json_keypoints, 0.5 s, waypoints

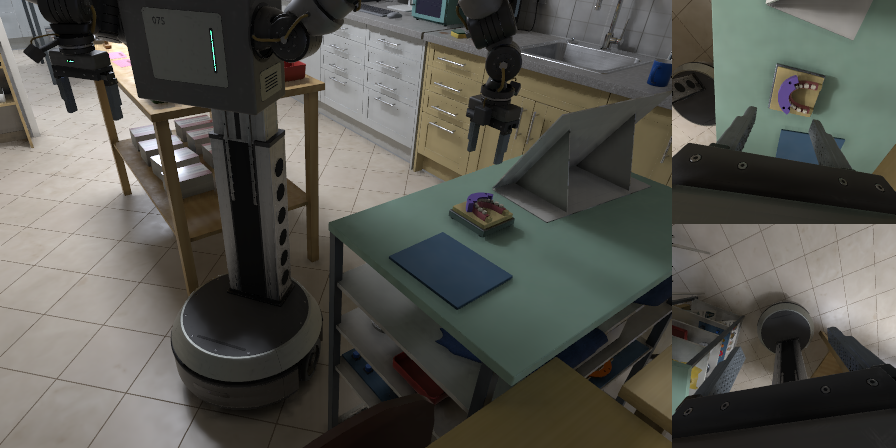R 380 -71 279, 0 0 -100, 0 -100 0, 110. L 52 724 176, 0 0 -100, 61 79 0, 70. Camera 1131 733 633, -79 -27 -54, -34 94 2
{"right": {"points": [380.5, -71.4, 398.9, 380.5, -6.4, 278.8, 380.4, -136.4, 278.9]}, "left": {"points": [52.2, 723.7, 295.9, 79.5, 759.4, 175.8, 24.8, 687.8, 175.9]}}

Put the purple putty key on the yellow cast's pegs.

{"done": true}
